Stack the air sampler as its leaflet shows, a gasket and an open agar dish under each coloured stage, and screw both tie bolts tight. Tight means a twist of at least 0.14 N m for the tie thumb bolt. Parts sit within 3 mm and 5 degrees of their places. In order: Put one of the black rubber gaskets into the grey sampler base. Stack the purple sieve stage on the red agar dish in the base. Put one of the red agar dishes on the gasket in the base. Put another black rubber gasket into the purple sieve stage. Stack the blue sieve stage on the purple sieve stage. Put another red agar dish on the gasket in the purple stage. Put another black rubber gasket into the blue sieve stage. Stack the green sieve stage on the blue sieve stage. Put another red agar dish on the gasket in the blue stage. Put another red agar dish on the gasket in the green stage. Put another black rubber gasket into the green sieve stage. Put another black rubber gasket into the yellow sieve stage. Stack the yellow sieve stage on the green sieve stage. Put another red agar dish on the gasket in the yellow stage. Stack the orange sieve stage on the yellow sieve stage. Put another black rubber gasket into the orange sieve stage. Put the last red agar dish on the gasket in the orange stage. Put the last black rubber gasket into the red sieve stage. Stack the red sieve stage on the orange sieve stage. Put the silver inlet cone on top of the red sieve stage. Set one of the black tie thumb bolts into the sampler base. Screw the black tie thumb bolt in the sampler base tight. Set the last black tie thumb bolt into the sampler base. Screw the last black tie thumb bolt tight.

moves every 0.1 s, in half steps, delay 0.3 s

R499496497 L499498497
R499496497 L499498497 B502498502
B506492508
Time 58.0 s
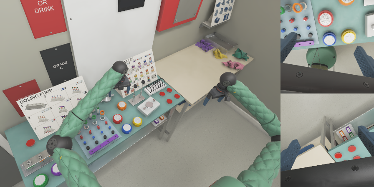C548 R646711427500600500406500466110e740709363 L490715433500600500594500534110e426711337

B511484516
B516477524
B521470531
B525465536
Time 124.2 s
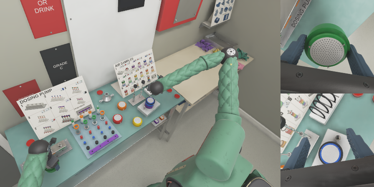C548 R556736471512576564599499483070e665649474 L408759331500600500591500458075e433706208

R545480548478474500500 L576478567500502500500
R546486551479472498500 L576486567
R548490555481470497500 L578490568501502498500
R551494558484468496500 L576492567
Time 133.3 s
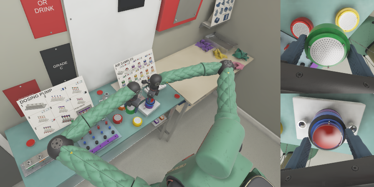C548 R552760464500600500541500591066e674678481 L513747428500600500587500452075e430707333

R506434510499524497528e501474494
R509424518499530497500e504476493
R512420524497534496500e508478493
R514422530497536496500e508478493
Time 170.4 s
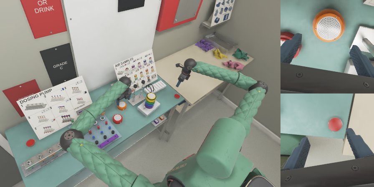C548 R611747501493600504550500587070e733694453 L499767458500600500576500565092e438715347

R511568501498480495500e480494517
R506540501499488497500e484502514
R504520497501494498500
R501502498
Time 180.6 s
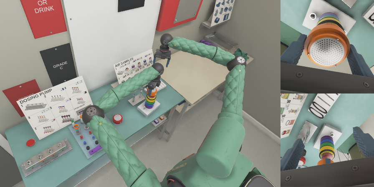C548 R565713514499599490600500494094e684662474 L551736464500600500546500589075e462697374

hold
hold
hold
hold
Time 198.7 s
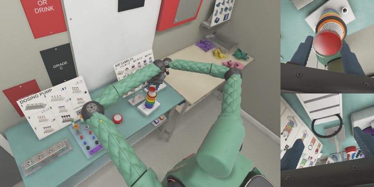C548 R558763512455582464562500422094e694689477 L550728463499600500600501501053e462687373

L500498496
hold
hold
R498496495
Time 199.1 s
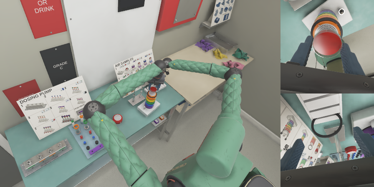C548 R557763512455582464562500422094e694689477 L552730464500600500600500501053e464688375

R497496494 L497498494
hold
hold
hold
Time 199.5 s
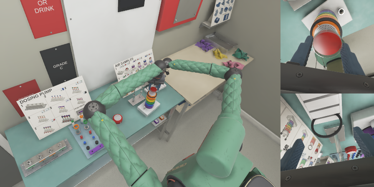C548 R557763512455582464562500422094e694689477 L552730464500600500600500501053e464688375

L501496498
R498506495 L501504498
R491526491 L500520496
R485546485 L498530495
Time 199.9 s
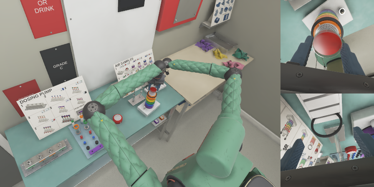C548 R557763512455582464562500422094e694689477 L552730464500600500600500501053e463688374

R482556484 L497528496
R482548484 L499522497
R489528487 L499514497
R496512491 L502508496
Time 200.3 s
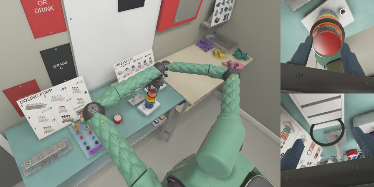C548 R555769510455582464562500422094e692691478 L552734464500600500600500501053e463691374

L502502496
hold
R499496497502500501478
L499498497
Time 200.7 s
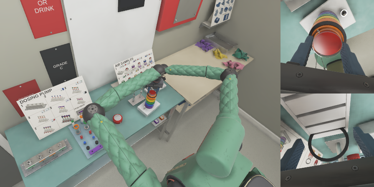C548 R553777508455582464562500422094e689693479 L552738464500600500600500501053e463693375

R499498497500500500500 L499500497
hold
L500498496500500500514
hold
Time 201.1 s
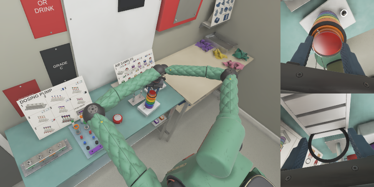C548 R552777508455582465562500422075e689694479 L552739464500600500600500501053e463693375

hold
hold
L499496497
hold
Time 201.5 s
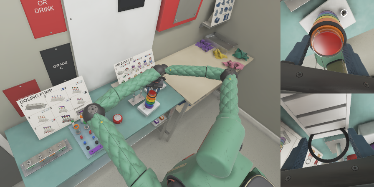C548 R552777508455582464562500422075e689694479 L552739464500600500600500501067e463694375

hold
R499486497 L500482496
R499472497 L498466495500502500523e510486507
R502456496503498495500 L493446492500506500500e503476499
R504444497506496492500 L481432485500514500500e497476494
R504432497512494486500 L453450469500520500500e474492475
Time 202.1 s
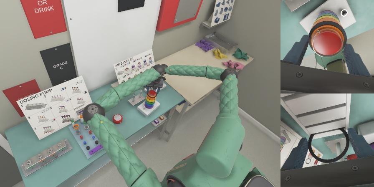C548 R552777508455582464562500422075e689693479 L552738464500600500600500501067e463693375

R503424499517492480500 L427478455500524500500e452506454
R503422499520492479500e464446504 L417510448501526498500e443524445
R504424502521492477500 L417534448500528500500e442538443
R506428501519492476500 L424550451500530500500e449546446
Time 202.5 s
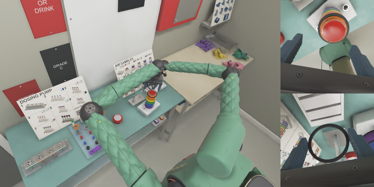C548 R553768508459585466564500423075e689687478 L548727462500600500600500493090e459687370

R509430500519490476500 L427558455500530500500e454546446
R508432497520490479500 L430558457499528502500e458540446
R505434494522492480500 L429558454499526502500
R504440493521492482500 L427556453500526500500
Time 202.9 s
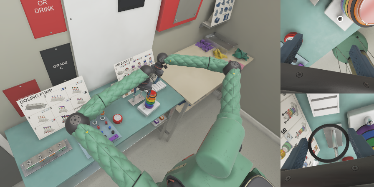C548 R554751509476594478568500427075e684675478 L530732451500600500596500472090e445693356

R500446491517492484500 L427558453500524500500
R502460492514494487500 L426558452500516500500
R502470492510496489500 L425558454e467536433
L432554458500502500500e474528441
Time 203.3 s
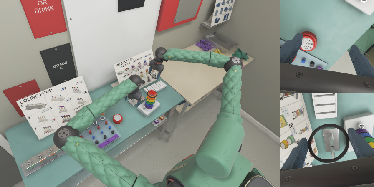C548 R555736509493600494574501432075e680665476 L512747440500600500587500450090e434701341

L437552460
R503498499 L453540469
L466524478
L482512486
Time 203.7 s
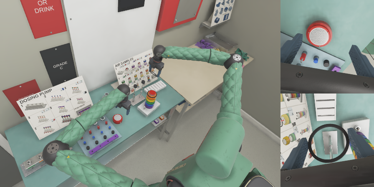C548 R555729507501600501576500435075e678660475 L496760431500600500583500443090e427708325

hold
hold
hold
hold
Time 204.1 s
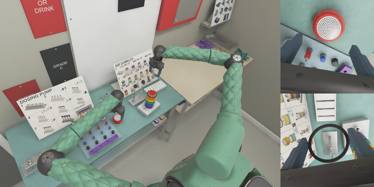C548 R556730508501600501576500435075e678660475 L488767426500600500582500443090e424712317

L504512502
L509528509
L511546513
L511556510
L506556505e510530516
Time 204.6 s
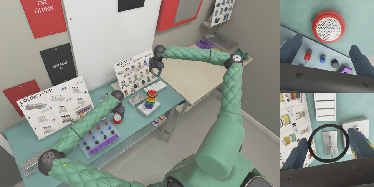C548 R556730508501600501576500435075e678660475 L489769427500600500583500444090e424713318

L502542501
L500528496
L500516496
L499506497
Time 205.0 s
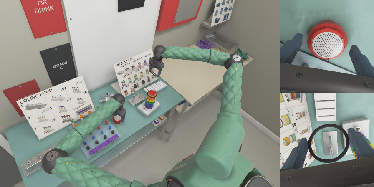C548 R555730508501600501576500435075e678660475 L491781429500600500583500444090e426718321

hold
hold
L501496498500500500478
L501498498
